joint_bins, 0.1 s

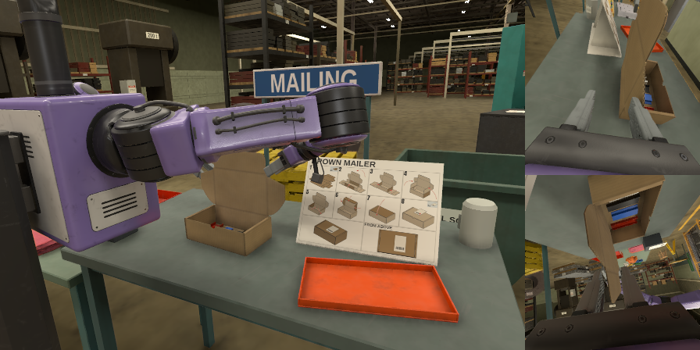R joints 104 58 64 93 -5 -65 -64, 536 -158 228, 0 84 -54, -100 4 5, 30. L joints 109 38 36 77 32 -65 84, 580 150 165, 3 -87 -50, -100 -3 1, 55. Torso joints 832. Base. Camera -247 -694 476, 78 57 -27, 58 -81 -4

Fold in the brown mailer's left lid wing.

124 123 130 124 130 129 123 81 128 127 128 128 128 128 129 149 128 128 128 128
